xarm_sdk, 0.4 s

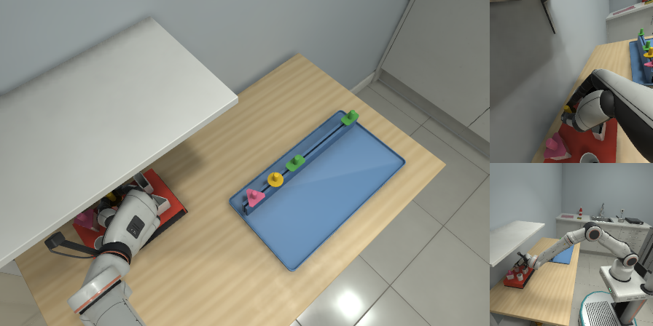R 902 -168 115, 79 -9 -61, -13 -99 -2, 4, tips 24 44 177, 24 77 178, 9 63 92, -14 60 82, -31 58 74. Base. Camera 464 -120 839, 26 -37 -89, -84 -55 -2
arm.set_servo_cartesian([902.1, -167.8, 114.9, -177.9, -52.6, -9.3])
arm.set_gripper_position(27)
arm.move_thumb(24.2, 44.4, 177.0)
arm.move_index(24.1, 77.2, 178.2)
arm.move_middle(9.4, 62.8, 92.2)
arm.move_ring(-14.1, 60.2, 81.9)
arm.move_little(-31.1, 58.1, 74.2)
base.move(0.0, 0.0, 0.0)

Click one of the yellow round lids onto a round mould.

arm.set_servo_cartesian([883.8, -172.4, 143.4, -177.3, -51.9, -9.7])
arm.set_gripper_position(101)
arm.move_thumb(23.5, 36.2, 176.9)
arm.move_index(22.3, 91.9, 178.1)
arm.move_middle(9.4, 61.8, 96.2)
arm.move_ring(-14.1, 58.2, 85.9)
arm.move_little(-31.1, 57.1, 76.2)
base.move(0.0, -0.1, 0.0)
